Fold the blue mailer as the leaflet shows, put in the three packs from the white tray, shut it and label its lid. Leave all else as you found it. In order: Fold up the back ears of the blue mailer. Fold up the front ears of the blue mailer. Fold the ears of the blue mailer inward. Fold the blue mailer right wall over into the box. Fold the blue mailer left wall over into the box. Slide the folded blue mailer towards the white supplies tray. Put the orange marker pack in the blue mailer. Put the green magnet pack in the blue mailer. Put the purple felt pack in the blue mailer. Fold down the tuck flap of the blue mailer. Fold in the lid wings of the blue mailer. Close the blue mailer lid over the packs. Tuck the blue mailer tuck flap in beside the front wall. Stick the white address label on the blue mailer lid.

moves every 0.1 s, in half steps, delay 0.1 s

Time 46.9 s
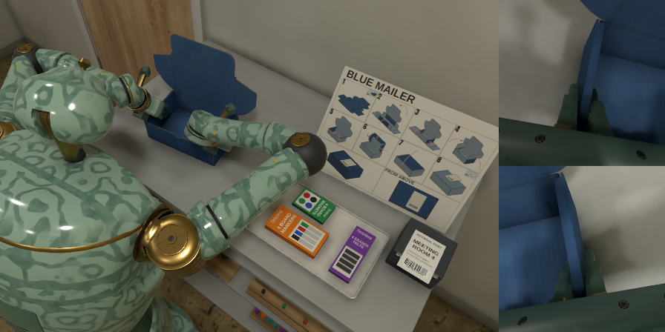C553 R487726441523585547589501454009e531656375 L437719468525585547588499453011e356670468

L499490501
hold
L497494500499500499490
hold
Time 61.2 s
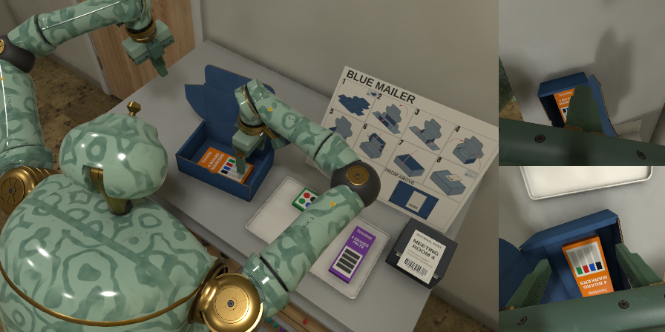C553 R510704405500600501444501417086e557652347 L447669455517598510578480560000e371637430

R590508447499506499500
R590514453499506499490
R593520456499506499500
R594524460500506500500
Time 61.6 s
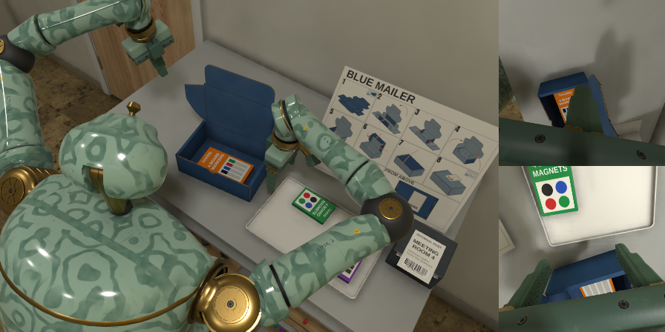C553 R530706395500600500440500420076e567654330 L447669455517598510578480560000e371637430

R592526462500506500500
R585522463499506499500
R553514476
hold
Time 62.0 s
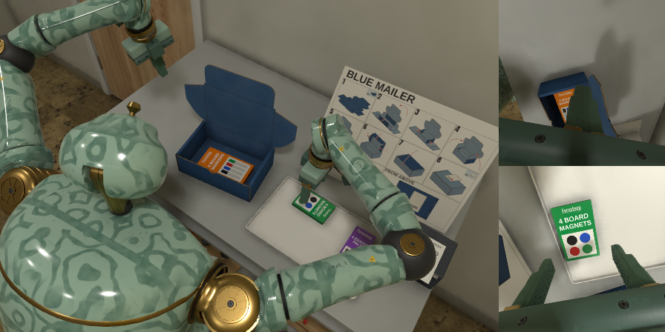C553 R549711387500600500437500422076e571657317 L447669455517598511578480560000e371637430

R500500500
hold
R499504499500502500500
R496534501
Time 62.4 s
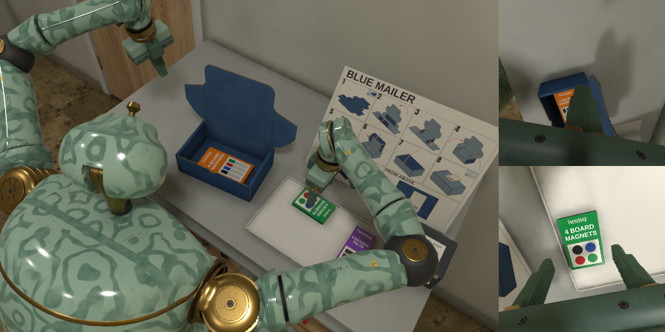C553 R549712387500600500437500422076e571657317 L447669455517598511578480560000e371637430

R493564504
R494562503
R496546501
R497532500
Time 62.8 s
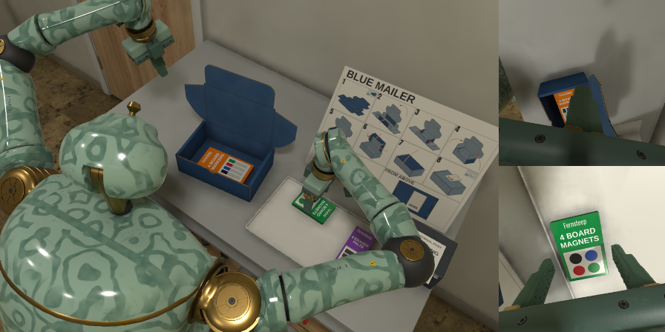C553 R548723387500600499436499423076e571663319 L447669455517598510578480560000e371637430

R500522500
R501512499
hold
R499502499500502500484
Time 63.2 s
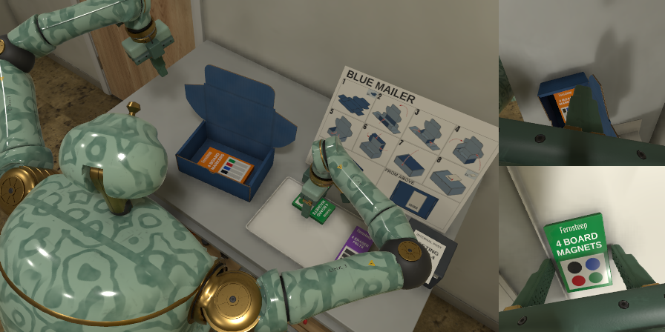C553 R548727387500600500437500423076e571665319 L447669455517598511578480560000e371637430

hold
hold
hold
R500486497
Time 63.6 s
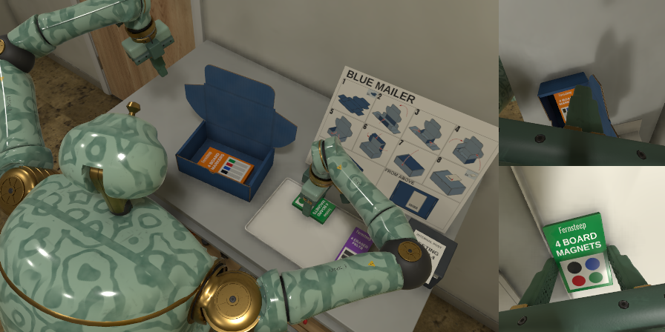C553 R548727387501600500436501423066e571665319 L447669455517598510578480560000e371637430

R500458497499500501493
R499450499500500500504
R499472499
hold
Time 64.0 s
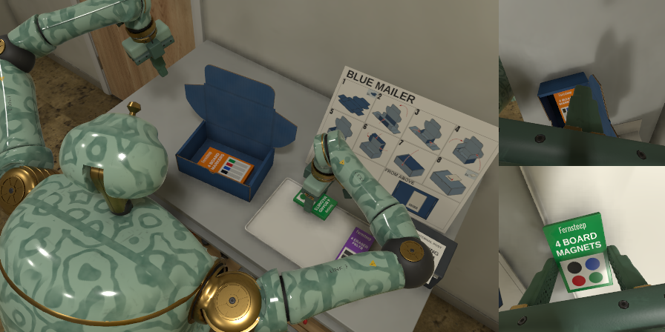C553 R548720387500600500436500423065e571662319 L447669455517598511578480560000e371637430

hold
R499498499
hold
hold
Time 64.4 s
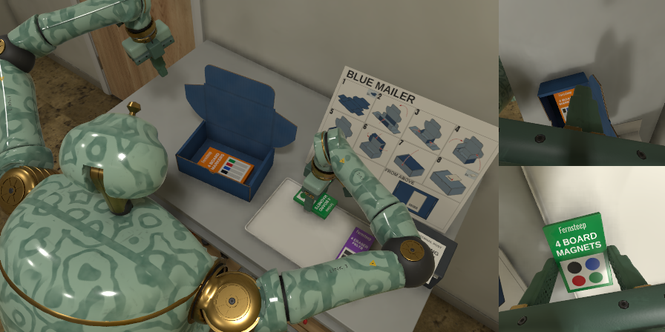C553 R548720387500600500436500423066e571662319 L447669455517598511578480560000e371637430

hold
R473464512500496500500
R441430524500492500500
R421428532500490500500
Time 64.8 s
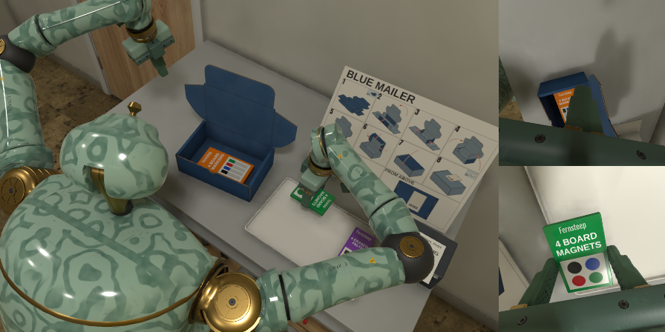C553 R542713390500600500438500421066e570658323 L447669455517598511578480560000e371637430

R413444536500492500500
R409462540499492501500
R404476547499492501500
R404488552501492501500
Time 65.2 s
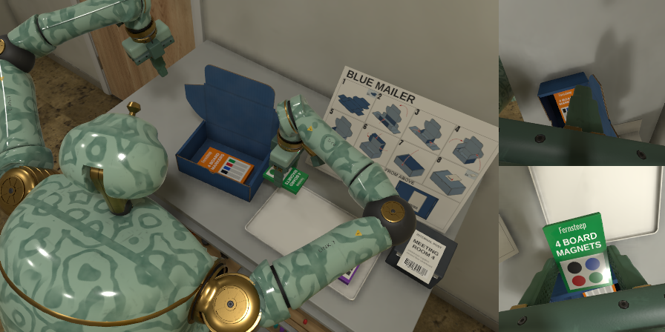C553 R522704399500600499443499418066e562652339 L447669455517598511578480560000e371637430

R406496554503490500500
R404500555501490501500
R407500555501492501500
R407508555501492501500
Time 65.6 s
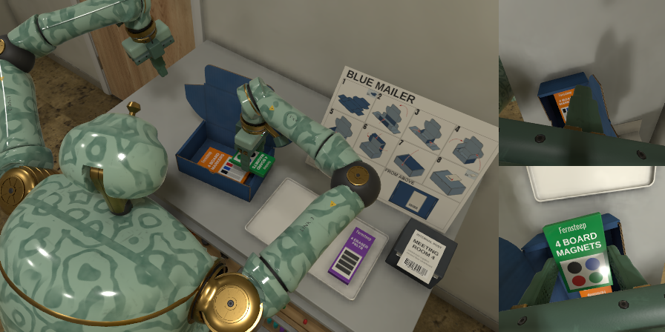C553 R501704411500600499449499414066e548651357 L447669455517598511578480560000e371637430

R413520550501492501500
R440548536
R469572523503498500500
R491570511
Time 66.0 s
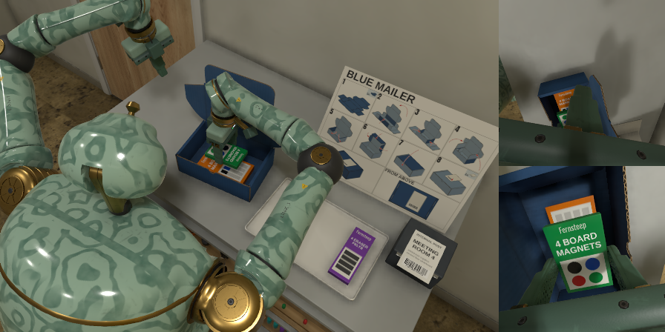C553 R487713420500600499452500412066e537657367 L447669455517598511578480560000e371637430

R500556503
R503538500
R501524499
R500512500
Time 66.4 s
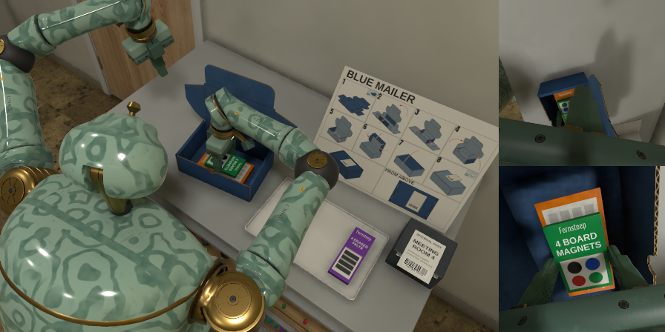C553 R487723420500600500453500412066e537662368 L447669455517598511578480560000e371637430

hold
hold
L500500500
R500498500
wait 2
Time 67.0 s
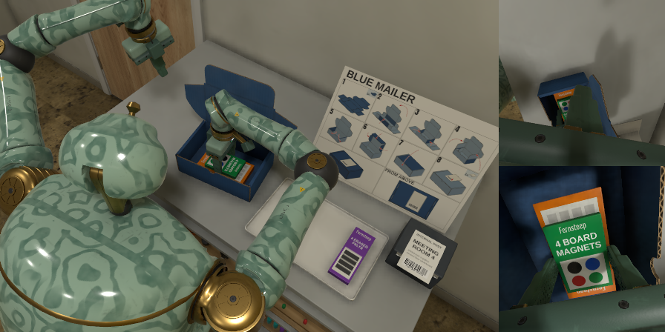C553 R487723420500600500453500412066e537662368 L447669455517598510578480560000e371637430

hold
R499500499500500500510
R499500499500500500509
hold
hold
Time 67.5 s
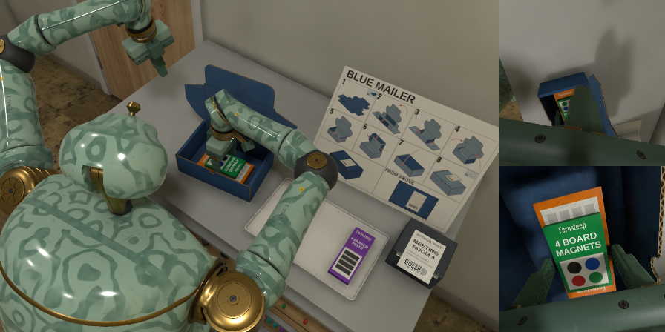C553 R487723420500600500453500412074e537663368 L447669455517598511578480560000e371637430

R501496499
R502462496500516500500
R503420494500534500500
R523412481500546500500
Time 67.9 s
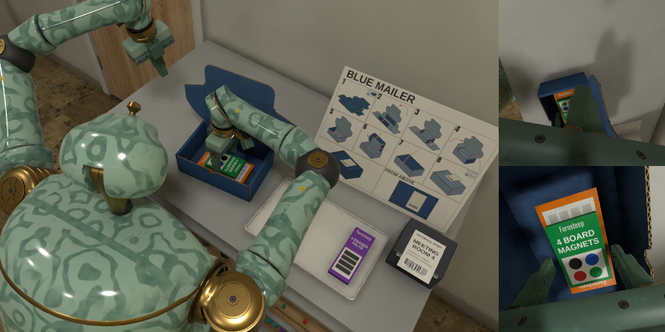C553 R488715420500600500442500419075e537658367 L447669456517598510578480560000e371637430

R550428463500552500500
R573458450499550501500
R586482443497546500500
R592494438499544499500
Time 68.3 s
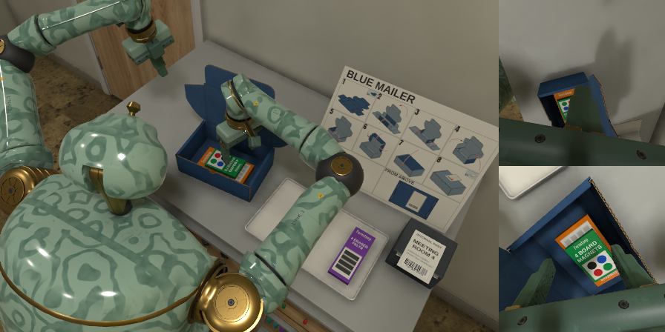C553 R502704410500600500416500446075e550653355 L447669455517598510578480560000e371637430

R591498436499542499500
R591500433497544500500
R588502430497544500505
R585508427499544499500
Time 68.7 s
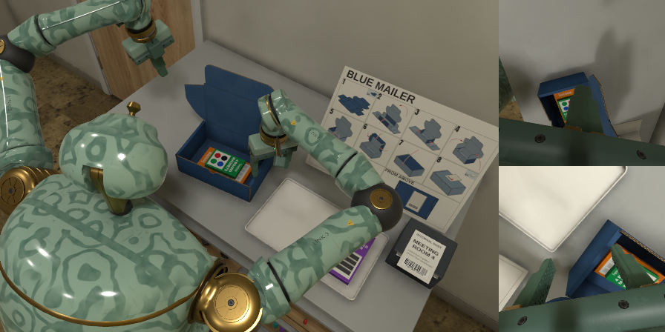C553 R522704396500600500403500477078e564655337 L447669455517598510578480560000e371637430

R583512424499544499500
R579514423497542500500
R577514421497542500500
R579514420499544499500
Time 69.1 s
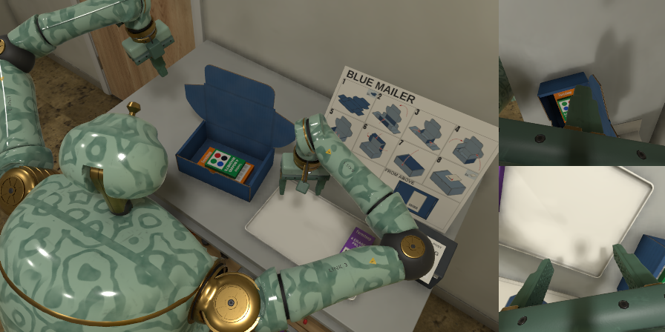C553 R540707380500600500400500510080e572659315 L447669455517598510578480560000e371637430

R580512422500544500500
R580514422500544500500
R577514421497544500500
R579514420497544500500
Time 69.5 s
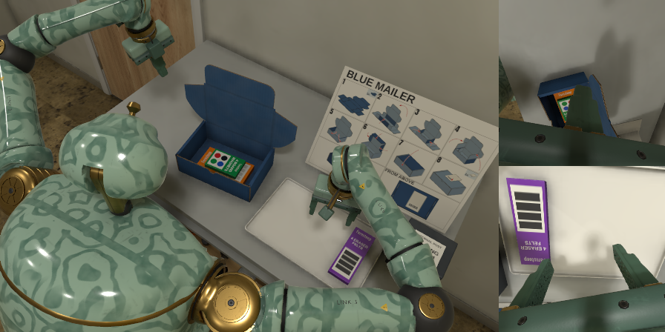C553 R557709363499600501409499542080e573663292 L447669455517598510578480560000e371637430

R579514423499542499500
R552510447499528499500
R518504478
hold
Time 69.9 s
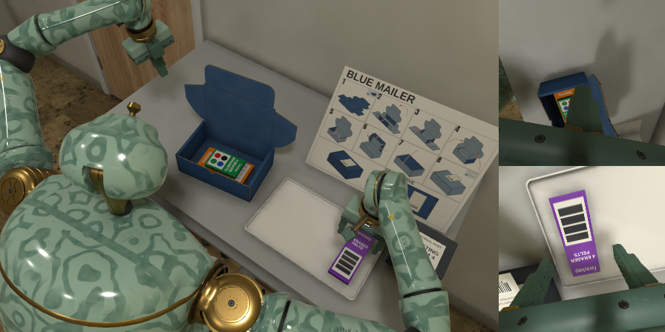C553 R568711352499600501420499560080e570666280 L447669455517598511578480560000e371637430

hold
R500536494
R499568490
R498566491
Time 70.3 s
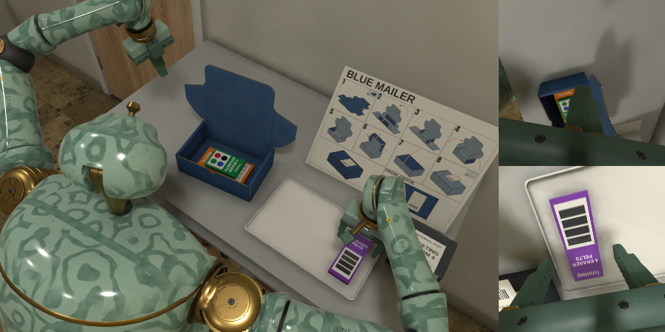C553 R568719351500600500420500560080e570668279 L447669455517598511578480560000e371637430

R497546497
R499532499
R499522499
R499510499
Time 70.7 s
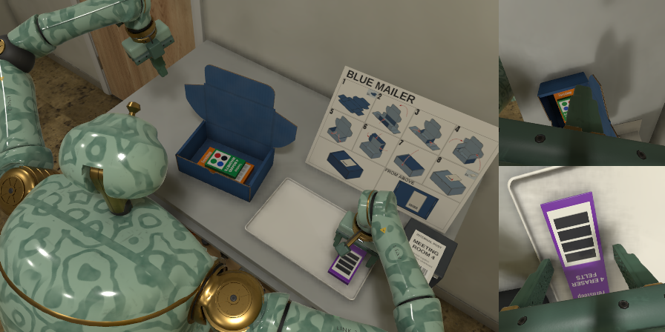C553 R568727351500600500420500560080e570670278 L447669455517598511578480560000e371637430

hold
hold
R501500499500502500470
hold
R499498499500500500500
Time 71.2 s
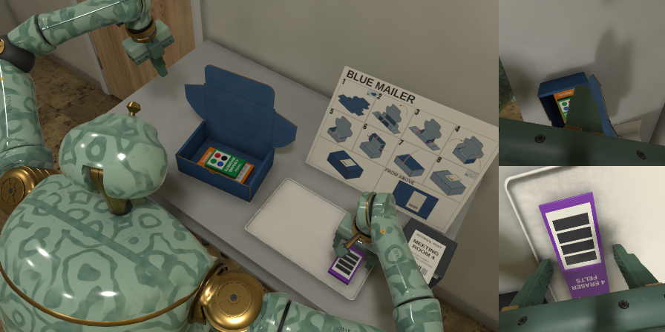C553 R568728351500600500421500561063e570670278 L447669455517598511578480560000e371637430

hold
R500494500
R500470500500500500494
R499448499
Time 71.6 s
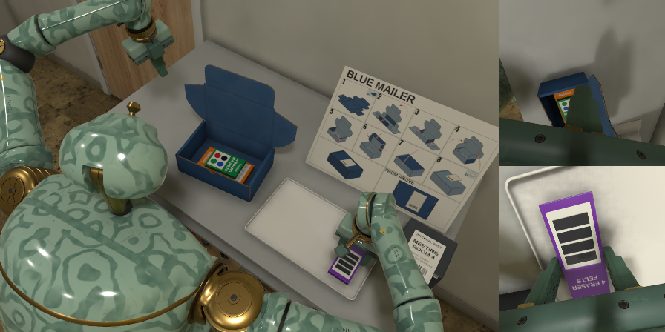C553 R568727351500600500420500560055e570669278 L447669455517598511578480560000e371637430

R499462499
hold
R500498500
hold
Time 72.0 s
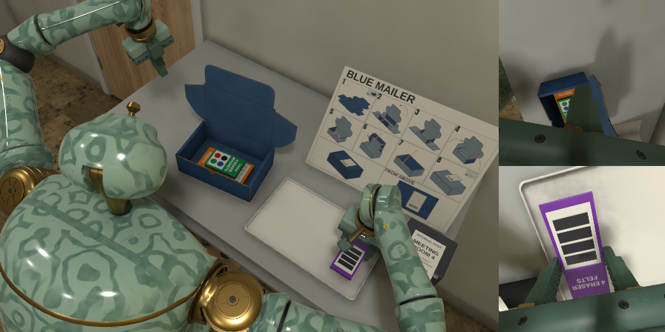C553 R568720351500600500420500561055e570669278 L447669455517598511578480560000e371637430

R496494501500496500500
R481476512500484500500
R465458524500470500500
R452460539500464500500
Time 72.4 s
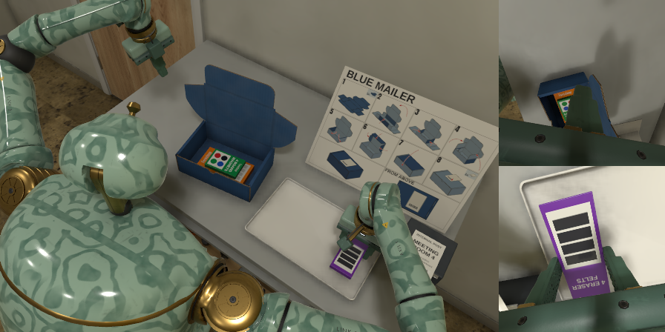C553 R565717353500600500415500553055e571667282 L447669455517598511578480560000e371637430

R444474548500464500500
R440482552500464500500e511480566
R440484552500464500500e507474570
R440482552501464501500e502478574
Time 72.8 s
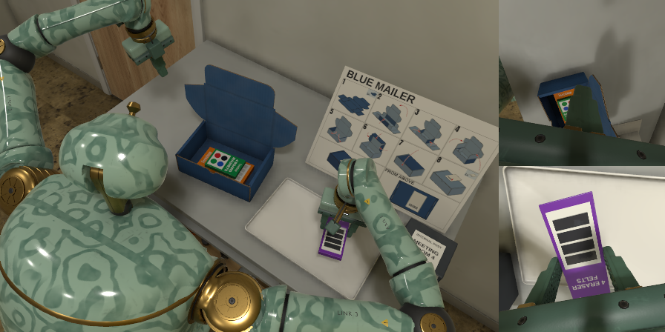C553 R553711363500600499404500528055e573663296 L447669455517598511578480560000e371637430

R440480552501464501500
R441482551501464501500
R440482552501464501500
R440482552501464499500
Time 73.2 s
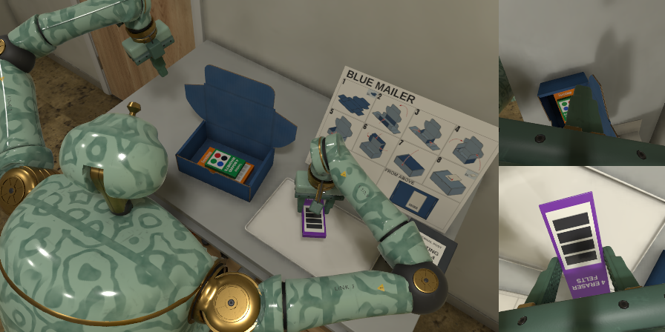C553 R540707375500600499400500500055e572659313 L447669455517598511578480560000e371637430

R440482552501462499500
R440486550501464501500
R440490550501464501500
R437492552501464501500
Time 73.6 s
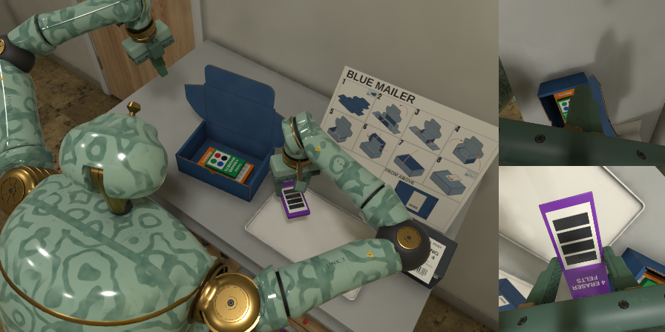C553 R526704387500600499404500472055e567655330 L447669455517598511578480560000e371637430

R437496552501464501500
R437498552501464501500
R438498551503464500500
R438498551503464500500
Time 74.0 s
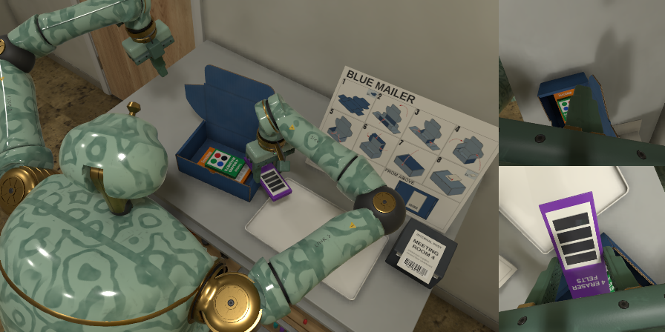C553 R512704399500600499415500447055e558653346 L447669455517598511578480560000e371637430

R437500552500464500500
R437500552500462500500
R438498551503462500500
R441502548503464500500
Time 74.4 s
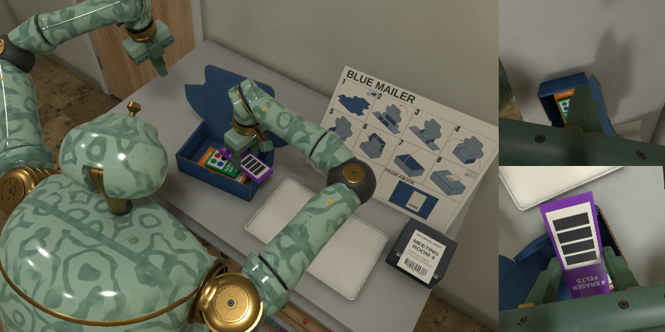C553 R498704410500600499434499425055e546651359 L447669456517598511578480560000e371637430

R448512544501468501500
R462536535501476501500
R476558524503488500500
R490558512503496500500
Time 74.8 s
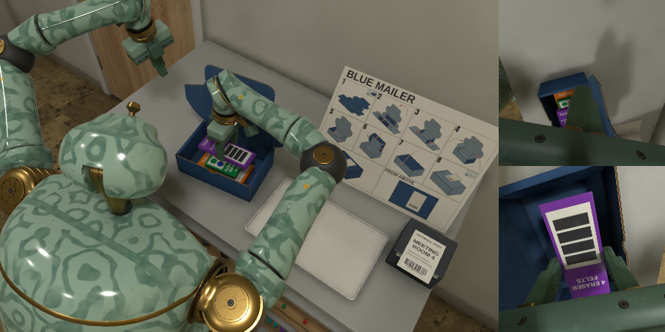C553 R488709419500600499452499412055e537655367 L447669456517598511578480560000e371637430

R498548504
R503534500
R501524499500500500500
R501512499
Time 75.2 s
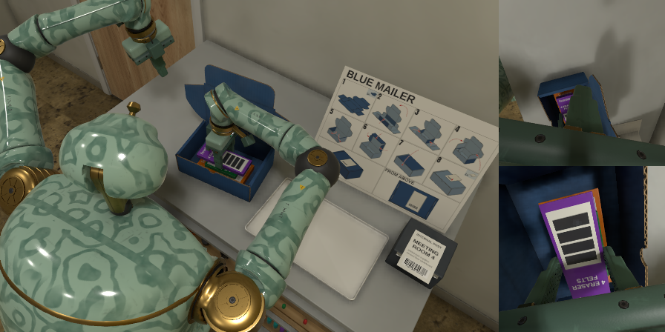C553 R487719420500600500453500412055e537660368 L447669455517598511578480560000e371637430

hold
hold
R500500500500500500510
hold
hold
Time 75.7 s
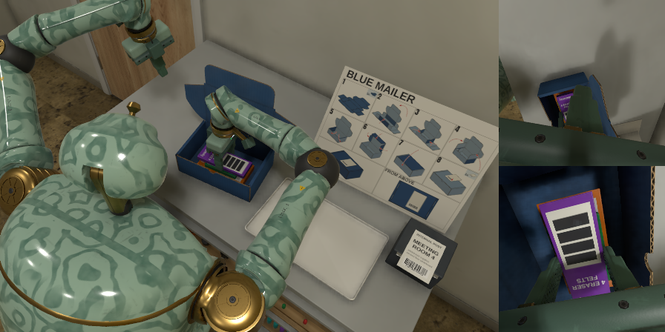C553 R487720420500600500453500412055e537660368 L447669455517598511578480560000e371637430

R499498499
hold
hold
R500492497
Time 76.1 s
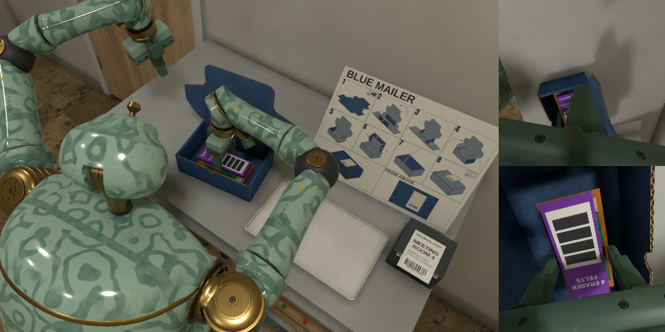C553 R487720420500600500453500412065e537660368 L447669455517598510578480560000e371637430

R500456494503500503500
R505420490504498507500
R527420473504498507500
R553440457504498507460 L506494497
